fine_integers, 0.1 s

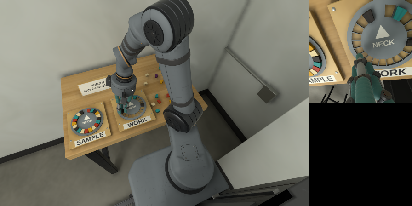R 422 148 58, -6 23 -97, 46 -86 -23, 17. Base. Head -22 56. Camera 6 143 681, 52 -21 -83, -37 -93 0
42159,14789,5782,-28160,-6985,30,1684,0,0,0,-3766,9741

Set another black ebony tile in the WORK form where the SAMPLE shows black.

41852,15007,5580,-27870,-7519,92,1123,-5,3,4,-3750,9714
